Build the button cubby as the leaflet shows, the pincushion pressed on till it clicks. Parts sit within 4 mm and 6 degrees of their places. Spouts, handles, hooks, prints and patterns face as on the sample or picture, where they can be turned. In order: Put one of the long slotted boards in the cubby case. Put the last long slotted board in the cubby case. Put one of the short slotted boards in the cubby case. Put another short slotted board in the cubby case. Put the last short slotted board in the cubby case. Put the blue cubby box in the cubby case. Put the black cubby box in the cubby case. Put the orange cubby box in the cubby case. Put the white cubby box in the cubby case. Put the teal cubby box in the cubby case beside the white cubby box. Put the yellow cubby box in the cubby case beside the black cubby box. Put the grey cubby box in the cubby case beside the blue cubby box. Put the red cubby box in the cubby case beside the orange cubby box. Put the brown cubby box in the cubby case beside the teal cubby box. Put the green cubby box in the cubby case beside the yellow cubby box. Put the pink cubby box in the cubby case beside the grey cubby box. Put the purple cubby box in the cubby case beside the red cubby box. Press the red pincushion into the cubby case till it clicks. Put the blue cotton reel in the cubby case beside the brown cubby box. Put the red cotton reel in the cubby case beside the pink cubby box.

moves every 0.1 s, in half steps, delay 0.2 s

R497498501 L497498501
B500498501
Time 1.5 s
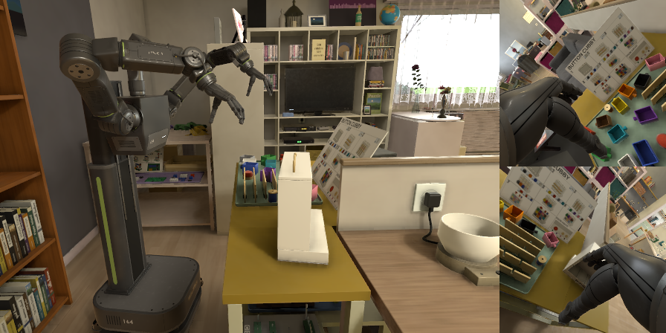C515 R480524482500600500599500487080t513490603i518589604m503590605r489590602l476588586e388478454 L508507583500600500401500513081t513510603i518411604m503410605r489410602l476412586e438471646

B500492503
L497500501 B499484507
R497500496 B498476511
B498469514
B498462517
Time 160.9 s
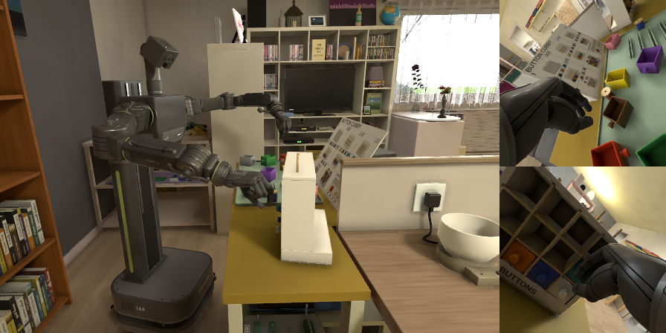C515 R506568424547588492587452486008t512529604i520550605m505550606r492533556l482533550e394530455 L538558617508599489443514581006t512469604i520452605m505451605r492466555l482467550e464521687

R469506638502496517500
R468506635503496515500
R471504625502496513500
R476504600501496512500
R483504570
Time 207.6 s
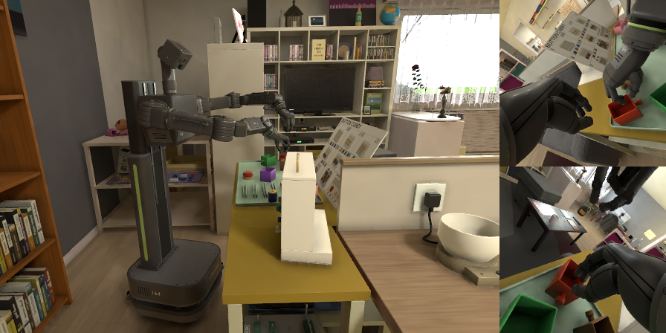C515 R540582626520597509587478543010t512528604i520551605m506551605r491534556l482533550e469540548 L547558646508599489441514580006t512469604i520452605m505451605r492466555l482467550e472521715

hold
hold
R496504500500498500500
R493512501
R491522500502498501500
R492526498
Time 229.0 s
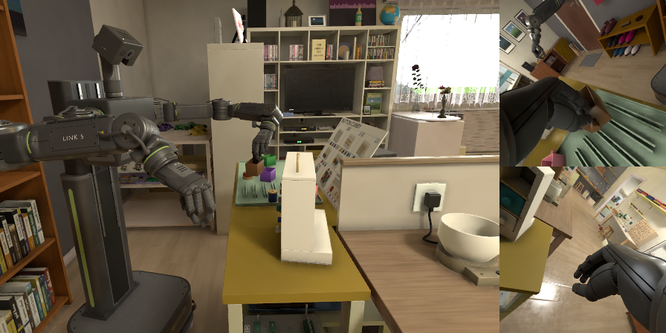C515 R474558374513599494591486461006t512530604i520549606m506549605r492534555l482533550e372524392 L504567524494599489542513590000t513466604i520455605m506455605r491465547l482465543e463525596

B495442500
B496446500
B496450500
B496456500
B496462500
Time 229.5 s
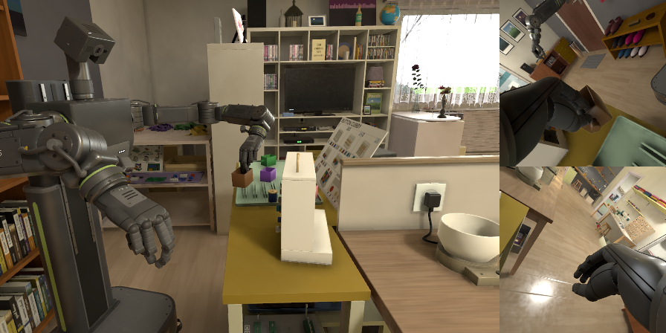C515 R464558343513599494591486461006t512530604i520549606m506549605r492534555l482533550e362524362 L494567493494599489542512590000t513466604i520455605m506455605r491465547l482465543e452525565

B497469499
B498476500
B499483500
B499489500
Lt501489496i499505498r500499499
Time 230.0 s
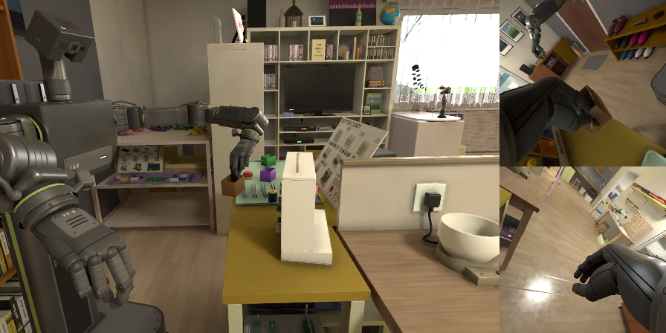C515 R457558324513599494591486461006t512530604i520549606m506549605r492534555l482533550e356524344 L488567474494599489542512590000t513466604i520455605m506455605r491465547l482465543e446525547

hold
hold
hold
hold
hold
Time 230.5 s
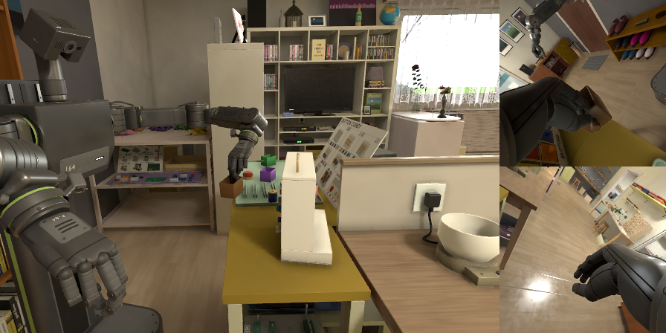C515 R457557322513599494591486461006t512530604i520549606m506549605r492534555l482533550e355524341 L487567472494599489542513590000t513466604i520455605m506455605r491464547l482465542e445525544

hold
hold
L500496491500490500500
L502490479500478500500
L508484456500460500500
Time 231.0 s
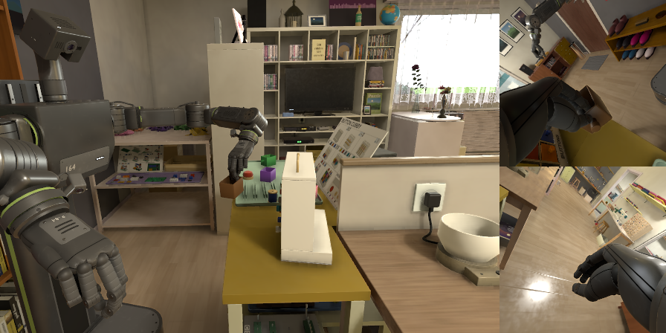C515 R457558322513599494591486461006t512530604i520549606m506549605r492534555l482533550e355524341 L487567472494599489542513590000t513466604i520455605m506455605r491464547l482465542e445525544

L511478438500442500500
L514472423498430499500e503468490
L516468415498422499500e502452483
L517468414498420499500e504436468
L515468413498420499500e502418449
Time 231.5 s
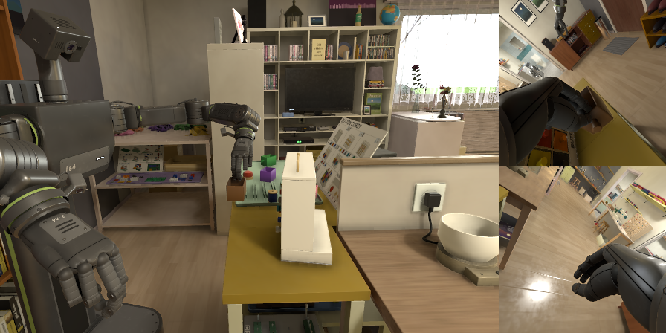C515 R457558322513599494591486461006t512530604i520549606m506549605r492534555l482533550e355524341 L490563460498599488506512599000t513466604i520455605m506455605r491464547l482465542e446522544

L515468413499420497500e499408429
L516468411499420497500e494402406
L516468411499418497500e486402383
L518468412499418497500
L518466412499418497500e481454367
